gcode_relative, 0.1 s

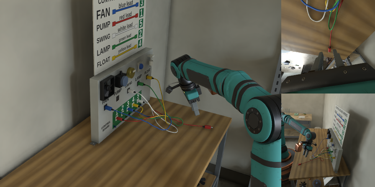R 614 -392 98, -20 -29 -93, 78 -63 3, 32. Base. Camera -67 721 778, 61 -67 -43, -72 -69 4

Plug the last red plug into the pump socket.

G91 G1 X-6.3 Y-10.7 Z-5.3 A-0.8 B1.4 C-3.7 S31.9
